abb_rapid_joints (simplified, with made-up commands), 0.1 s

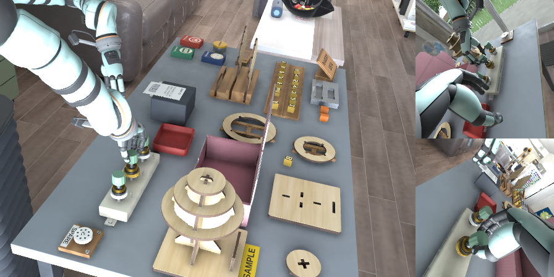R joints 119 40 -141 98 37 13 71, 504 -87 102, 1 1 -100, 44 90 1, 21, tips 12 21 104, 21 55 105, 5 55 105. L joints 60 59 -52 120 93 -71 31, 432 99 148, 0 0 -100, -51 86 0, 47, tips 13 -9 104, 20 -69 105, 5 -69 105. Torso joints 291. Camera 604 -873 732, 7 81 -58, 99 -2 10
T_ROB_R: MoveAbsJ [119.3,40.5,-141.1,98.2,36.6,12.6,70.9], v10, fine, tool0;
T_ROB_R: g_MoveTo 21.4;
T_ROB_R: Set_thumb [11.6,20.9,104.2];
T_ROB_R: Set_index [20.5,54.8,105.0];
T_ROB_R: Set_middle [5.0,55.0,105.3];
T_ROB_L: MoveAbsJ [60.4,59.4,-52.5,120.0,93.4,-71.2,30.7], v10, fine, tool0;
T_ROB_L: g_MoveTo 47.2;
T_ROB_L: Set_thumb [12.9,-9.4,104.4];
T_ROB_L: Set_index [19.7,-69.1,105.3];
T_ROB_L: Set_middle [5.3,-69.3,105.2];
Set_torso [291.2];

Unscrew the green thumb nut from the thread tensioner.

T_ROB_R: MoveAbsJ [115.9,37.6,-140.6,85.4,8.6,40.3,63.0], v600, fine, tool0;
T_ROB_R: g_MoveTo 6.3;
T_ROB_R: Set_thumb [13.5,35.8,100.2];
T_ROB_R: Set_index [19.0,47.3,103.0];
T_ROB_R: Set_middle [4.9,45.7,101.3];
T_ROB_L: MoveAbsJ [60.5,59.4,-52.5,120.0,93.4,-71.2,30.8], v20, fine, tool0;
T_ROB_L: g_MoveTo 47.5;
T_ROB_L: Set_thumb [13.0,-9.0,104.4];
T_ROB_L: Set_index [19.6,-68.8,105.4];
T_ROB_L: Set_middle [5.3,-69.5,105.3];
